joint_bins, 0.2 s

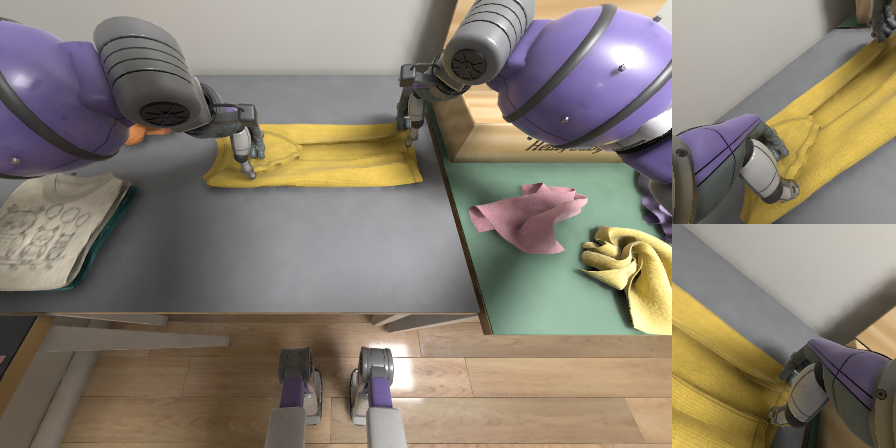R joints 105 45 -69 107 -128 79 -127, 584 -149 34, -7 -1 -100, 99 8 -7, 41, tips 15 19 124, 21 75 126, 4 75 125, -12 75 122. L joints 115 56 -84 126 54 -79 70, 499 158 33, -9 0 -100, -100 4 9, 40, tips 15 -19 124, 21 -74 126, 4 -75 125, -13 -74 121. Torso joints 280. Base. Head 0 62. Camera 188 0 362, 47 0 -88, 0 -100 0

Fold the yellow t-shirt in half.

125 135 128 143 126 129 133 109 128 128 128 128 128 128 128 128 128 128 128 128 128 134 129 134 132 133 117 107 128 128 128 128 128 128 128 128 128 128 128 128 128 128 128 128 128 128
